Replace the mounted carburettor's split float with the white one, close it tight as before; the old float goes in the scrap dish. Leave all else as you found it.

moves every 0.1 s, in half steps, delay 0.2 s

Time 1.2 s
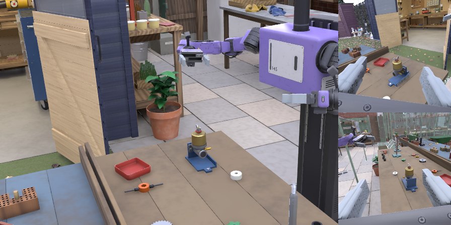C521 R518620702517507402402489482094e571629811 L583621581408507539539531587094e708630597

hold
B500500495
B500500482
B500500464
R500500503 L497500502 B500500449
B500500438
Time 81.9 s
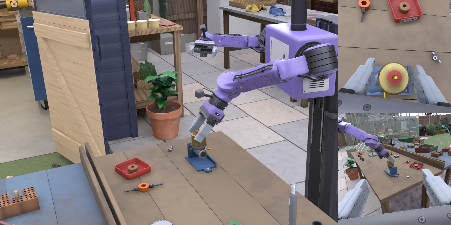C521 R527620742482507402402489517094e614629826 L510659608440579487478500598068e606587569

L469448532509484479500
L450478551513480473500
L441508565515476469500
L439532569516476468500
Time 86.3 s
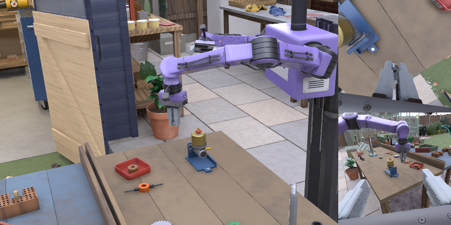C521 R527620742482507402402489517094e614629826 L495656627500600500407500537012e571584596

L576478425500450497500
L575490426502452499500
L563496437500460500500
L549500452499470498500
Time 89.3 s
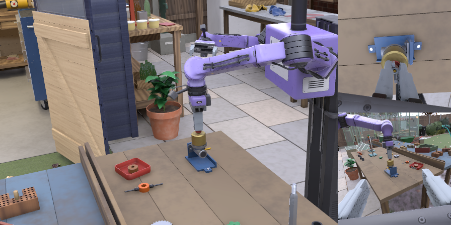C521 R527620742482507402402489517094e614629826 L513656609500600500510500599012e590581579

L502502499500646500500
L502502499500644500500
L502502499500644500500
L502502499500636500531
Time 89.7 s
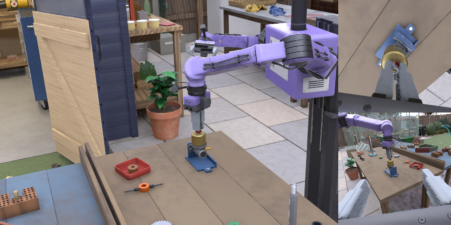C521 R527620742482507402402489517094e614629826 L514656609500600500581500559012e590581579

L502502499499598498500
hold
hold
L498500501500496500500
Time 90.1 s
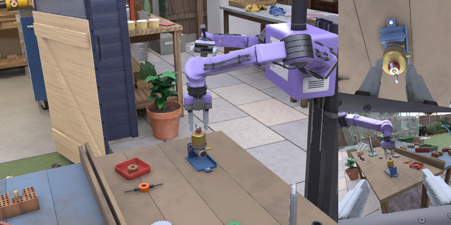C521 R527620742482507402402489517094e614629826 L514656609500600500600500494043e590581579

L500500500500456500500
L500500500500410500500
L500500500500376500500
L500500500500362500500
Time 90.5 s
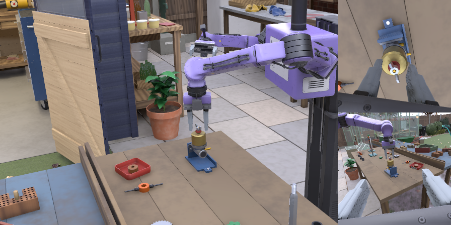C521 R527620742482507402402489517094e614629826 L514656609500600499600500502043e589581579

L500498500500358500500
L500498500500358500500
L500498500498358501500
L500500500498358501500
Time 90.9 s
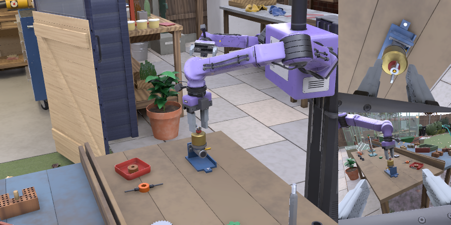C521 R527620742482507402402489517094e614629826 L514656609501600500569500572043e589581579

L500500500498358501500
L500500500500356500500
L500500500500356500500
L500500500500356500500
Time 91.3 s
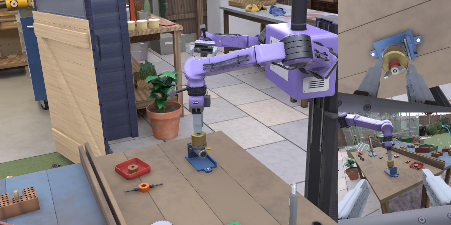C521 R527620742482507402402489517094e614629826 L514656609500600500494500600043e589582579

L500500500500358500500
L500500500500366500500
L502500499500404500500
L502500499500446500500
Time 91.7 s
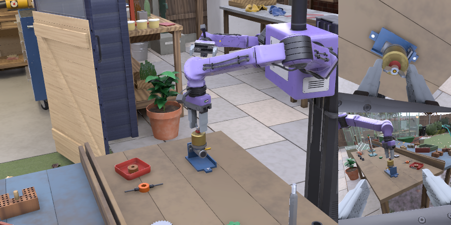C521 R527620742482507402402489517094e614629826 L514656609500600500423500564043e589582579

hold
L500498500500494500460
L500498500500500500460
L500500500500500500465
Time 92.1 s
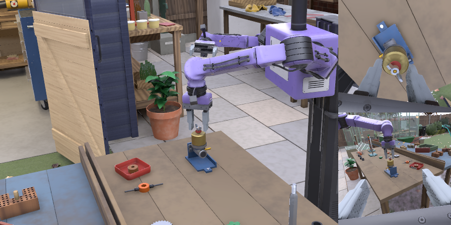C521 R527620742482507402402489517094e614629826 L514656609500600500406500535043e590582578

hold
L501500502500508500500
L501500502500546500500
L500500500500590500500
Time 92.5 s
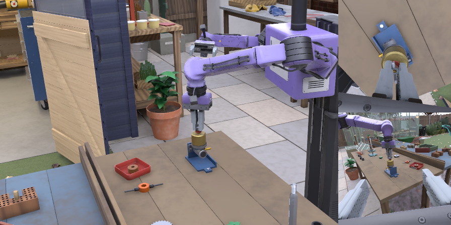C521 R527620742482507402402489517094e614629826 L514656609500600501406500535012e590582578

L500500500500624500500
L502500499500638500500
L502500499500642500500
L502500499500642500500
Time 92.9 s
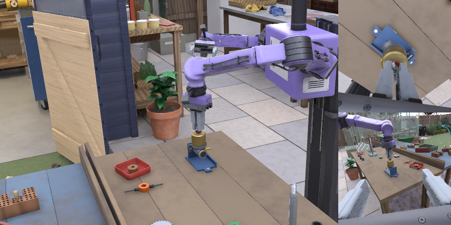C521 R527620742482507402402489517094e614629826 L513656609500600500435500576012e589582579

L502500499500642500500
L502500499500644500500
L502500499500644500500
L502500499500644500500
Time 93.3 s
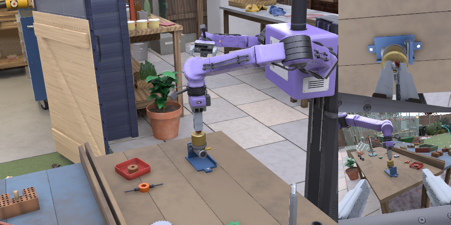C521 R527620742482507402402489517094e614629826 L513656609500600500511500599012e589582579

L502500499500644500500
L502500499500644500500
L502500499500642500500
L502500499500634500531
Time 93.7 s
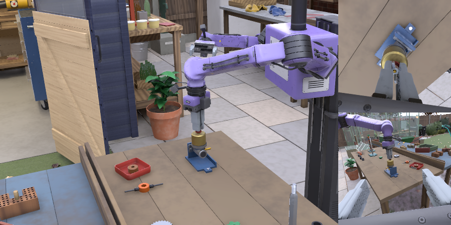C521 R527620742482507402402489517094e614629826 L513656609500600500581500559012e589581579

L500500497500596500500
L500498497500554500500
hold
L500500500500498500500
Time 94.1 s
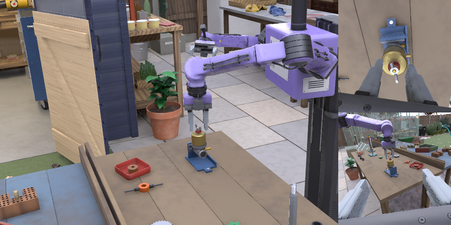C521 R527620742482507402402489517094e614629826 L514656609500600500600500494043e590581579

L500500500500454500500
L500500500500410500500
L500500500500376500500
L500500500500362500500
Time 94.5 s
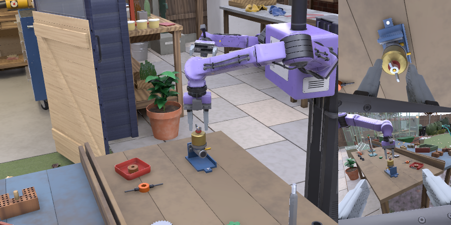C521 R527620742482507402402489517094e614629826 L514656609500600499600500503043e590581579

L500500500500358500500
L500500500500358500500
L500500500500358500500
L500500500500358500500
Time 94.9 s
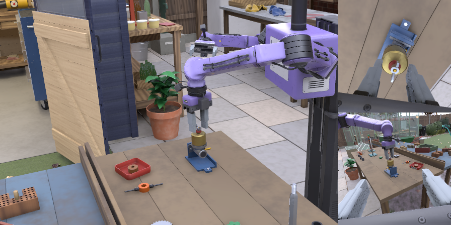C521 R527620742482507402402489517094e614629826 L514656609500600500569500572043e589582579

L501500502500358500500
L501500502498356501500
L501500502498356501500
L500500500500356500500e501496502
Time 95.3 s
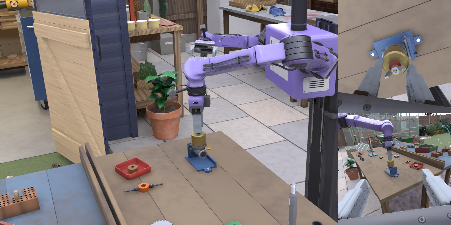C521 R527620742482507402402489517094e614629826 L514656609501600500494500600043e589582579

L500500500500358500500
L500500500500366500500
L500498500500404500500
L500498500500446500500
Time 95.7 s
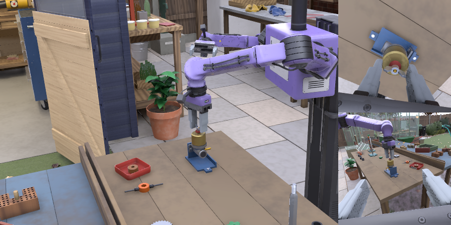C521 R527620742482507402402489517094e614630826 L514656609500600500423500563043e590582579

hold
L500500500500494500460
L500500500500500500460
L500500500500500500460
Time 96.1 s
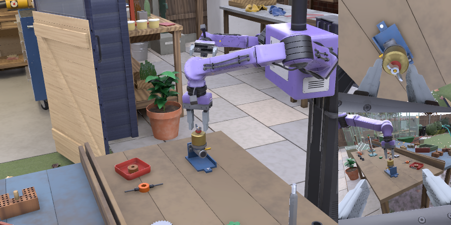C521 R527620742482507402402489517094e614629826 L514656609500600500406500535043e590582579

L500500500500502500487
L500500500500508500500
L500500500500546500500
L500500500500590500500
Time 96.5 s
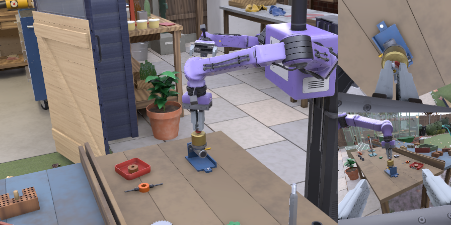C521 R527620742482507402402489517094e614629826 L514656609500600500406500535012e590582579

L500500500500624500500
L502500499500638500500
L502500499500642500500
L502500499500642500500
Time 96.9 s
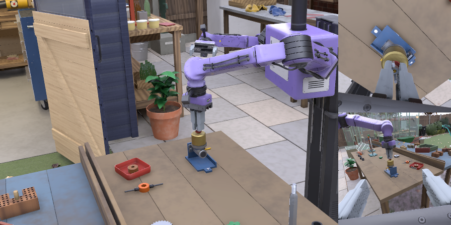C521 R527620742482507402402489517094e614630826 L513656609500600500435500576012e590582579

L502500499500642500500
L502500499500642500500
L502500499500644500500
L502500499500644500500
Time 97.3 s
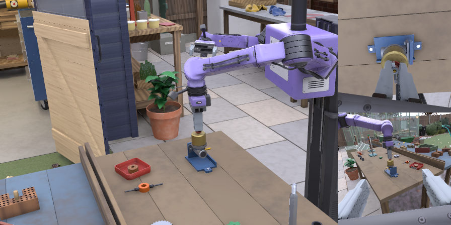C521 R527620742482507402402489517094e614630826 L513656609500600500511500599012e589581579

L502500499500644500500
L502500499500642500500
L502500499500642500500
L502500499500636500500
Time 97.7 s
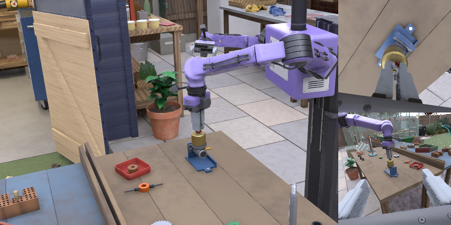C521 R527620742482507402402489517094e614630826 L513656609500600500581500559012e590581579

L500500497500598500500
hold
L500500497500520500500
hold
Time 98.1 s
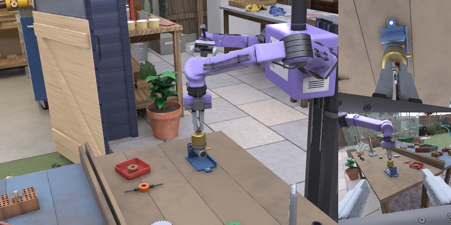C521 R527620742482507402402489517094e614630826 L514656609500600500600500494012e590581579

hold
hold
L500500497500498500531
hold
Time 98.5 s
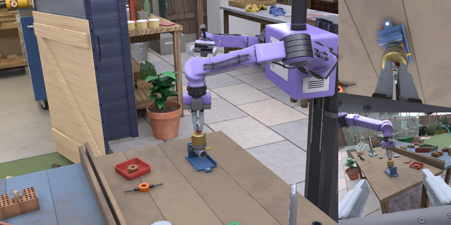C521 R527620742482507402402489517094e614629826 L514656609500600500599500489012e590581579

hold
hold
L501500502500476500500
L501500502500432500500
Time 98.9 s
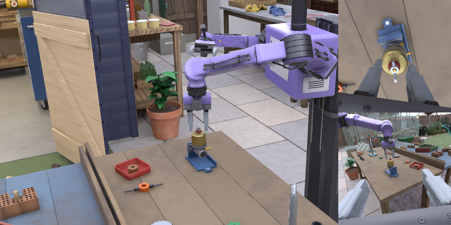C521 R527620742482507402402489517094e614629826 L514656609500600500599500489043e590581579

L500500500500392500500
L500500500500368500500
L500500500500360500500
L500500500500358500500
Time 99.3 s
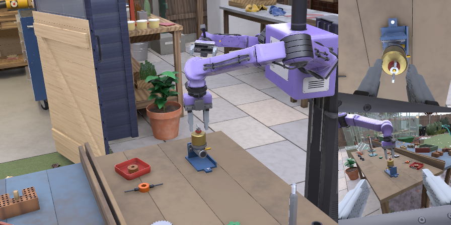C521 R527620742482507402402489517094e614629826 L514656609500600500596500529043e590581579

L500500500500356500500
L500500500500356500500
L500500500500356500500
L500498500500358500500
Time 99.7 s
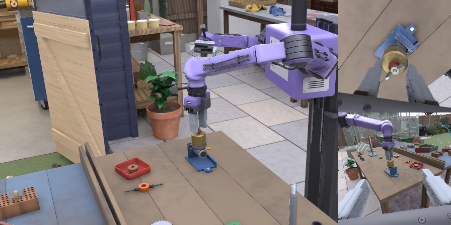C521 R527620742482507402402489517094e614629826 L514656609500600500544500590043e590582579

L500498500500358500500
L500498500500358500500
L500500500500356500500
L500500500500356500500
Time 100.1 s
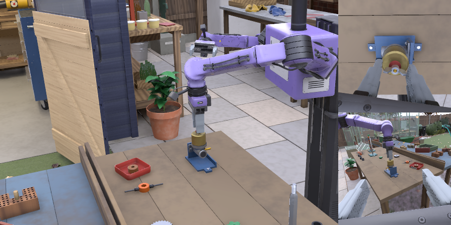C521 R527620742482507402402489517094e614630826 L514656609500600500464500593043e590582579

L500500500499382498500
L500500500499426498500
hold
hold
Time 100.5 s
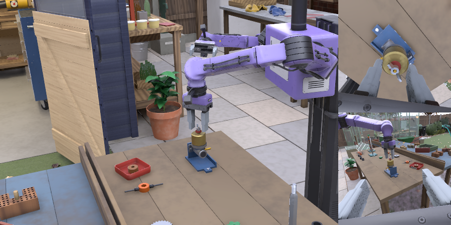C521 R527620742482507402402489517094e614629826 L514656609500600500410500543043e590582579

L501500502500498500460
L501500502500500500460
L500500500500500500469
hold
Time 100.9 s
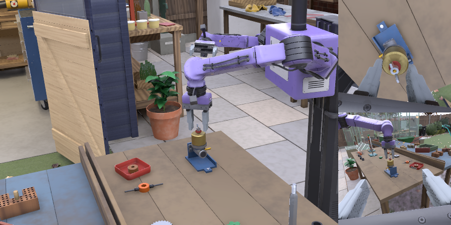C521 R527620742482507402402489517094e614630826 L514656609500600500406500535017e589582579

L500500500500524500500
L502500499500568500500
L502500499500608500500
L502500499500632500500
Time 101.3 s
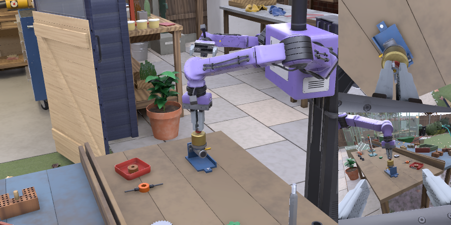C521 R527620742482507402402489517094e614630826 L514656609500600500409500541012e589582579

L502500499500640500500
L502500499500642500500
L502500499500644500500
L502500499500644500500
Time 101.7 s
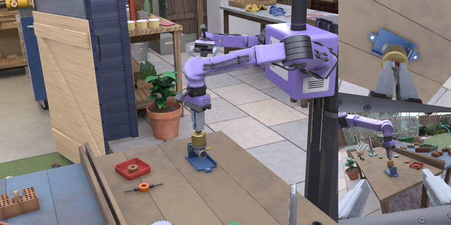C521 R527620742482507402402489517094e614629826 L514656609500600500460500592012e590582579

L502500499500644500500
L502500499500644500500
L502500499500642500500
L502500499500642500500
